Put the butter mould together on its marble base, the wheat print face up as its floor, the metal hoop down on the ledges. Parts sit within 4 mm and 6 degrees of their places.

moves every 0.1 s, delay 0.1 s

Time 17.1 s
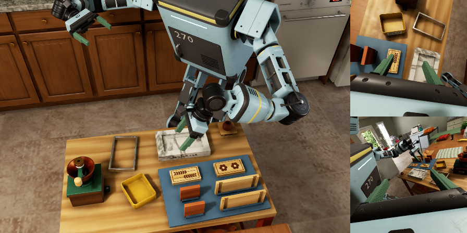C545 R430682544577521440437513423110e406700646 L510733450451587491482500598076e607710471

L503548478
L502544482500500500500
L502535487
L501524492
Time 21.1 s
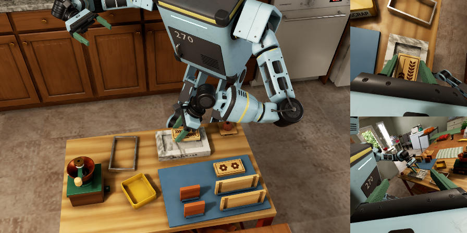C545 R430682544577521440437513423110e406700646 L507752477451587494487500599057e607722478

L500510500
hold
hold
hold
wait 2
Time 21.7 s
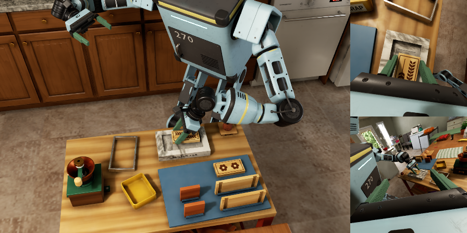C545 R430682544577521440437513423110e406700646 L507756477451587494487500599057e608724480

L500500500
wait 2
L497500497
L493499494500498499500
L492499493
L493500494500498500500
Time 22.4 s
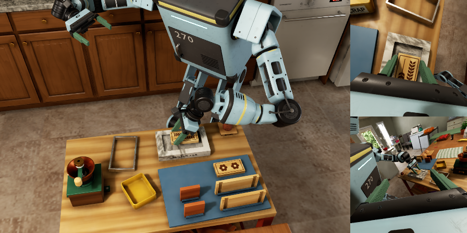C545 R430682544577521440437513423110e407700646 L505756476452587493485500599057e606724479

hold
hold
L500499499
hold
hold
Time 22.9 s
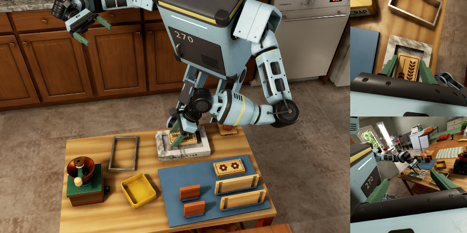C545 R430682544577521440437513423110e407700646 L504756474452587492484500599057e605725479

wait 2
L500502500499500500500
L499505501
L499507501
L500507500
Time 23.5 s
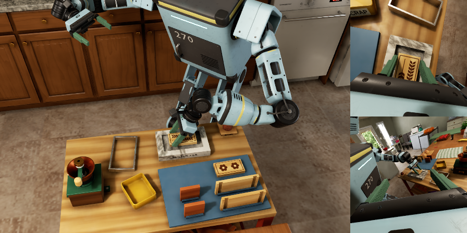C545 R430682544577521440437513423110e406700646 L503757474452587492484501599057e604725479

L501507500
L501507500
L500507500
L500505500
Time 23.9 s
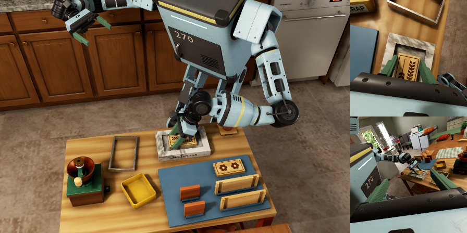C545 R430682544577521440437513423110e406700646 L503760474452587492484501599057e605726480

L500503500
L500501500
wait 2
L500501500500500499510
L500501500500500499506
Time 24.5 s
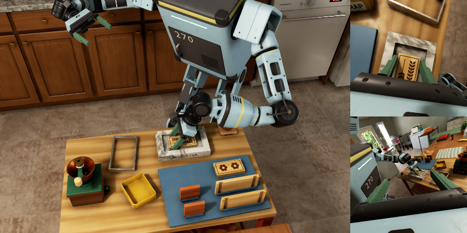C545 R430682544577521440437513423110e407700646 L503761474451587492484501599057e605727481

hold
hold
L500495500
L500485500
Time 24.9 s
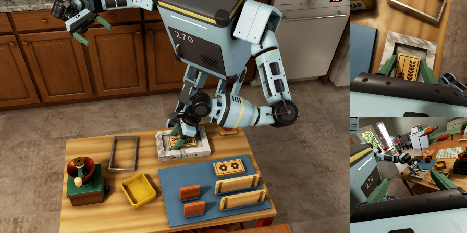C545 R430682544577521440437513423110e406700646 L503761474452587492484501599063e605727481

L503473497
L508462492
L518461483500499499500
L529469475501499498500
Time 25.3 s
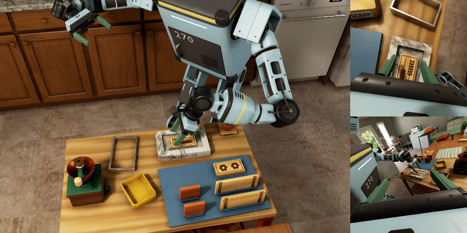C545 R429682544577521440437513423110e406700646 L505751473452587491484501599063e605723478

L538481467501499497500
L541493464501498497500
L543500463501498498469
L543502462501499498500
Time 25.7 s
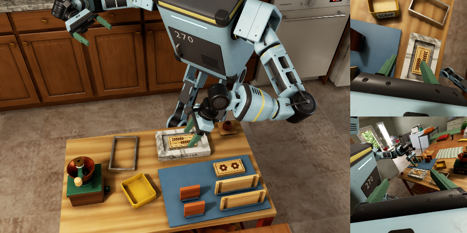C545 R430682544577521440437513423110e407700646 L520741460456589491482501598063e618712476

L543503462500499498500
L543503463500499498500
L544503462500499497500
L544503462501498497500
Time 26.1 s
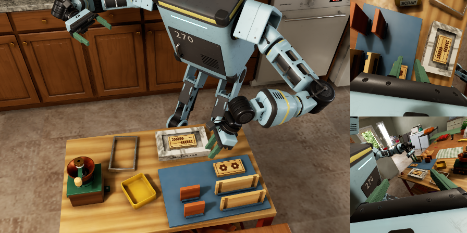C545 R430682544577521440437513423110e407700646 L539742445458590491481500598032e631702480

L542503463
L540502466500499498500
L534502471
L523502480
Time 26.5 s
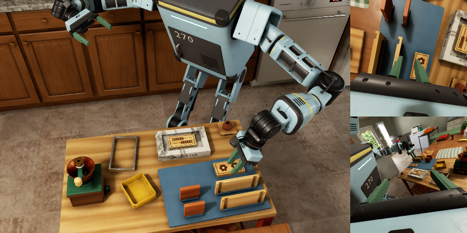C545 R430682544577521440437513423110e407700646 L557743429461592492479500598032e638696483

L513501488
L506500495
hold
hold
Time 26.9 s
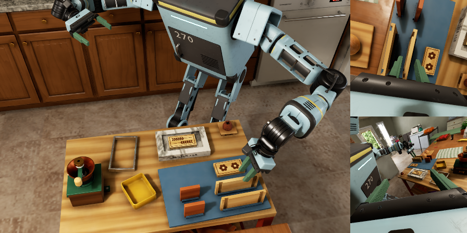C545 R430682544577521440437513423110e406700646 L564743424461592491479500598032e639694483

hold
hold
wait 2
L495505500
L491511500500500499500
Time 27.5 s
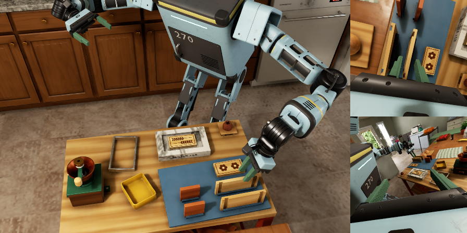C545 R430682544577521440437513423110e406700646 L564743424462592491479500598032e639694483

L490516500
L491517499
L493516499e494506497
L495513499500501500500
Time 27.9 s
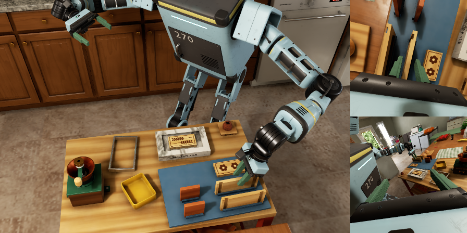C545 R430682544577521440437513423110e406700646 L560750423462592492479500598032e636699482

L497507500
L499503500
hold
L500500500500500500468
